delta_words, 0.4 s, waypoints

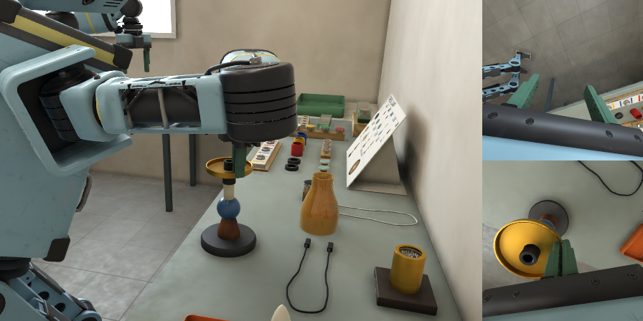R 1 317 827, -1 100 2, 41 2 -91, 3. L -371 168 1434, 1 100 0, 76 -1 65, 74. Base. Camera 529, 1 33 94, 100 -2 0

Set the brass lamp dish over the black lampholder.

R down 10 tipaway 0 close 3 L right 0 B500500500
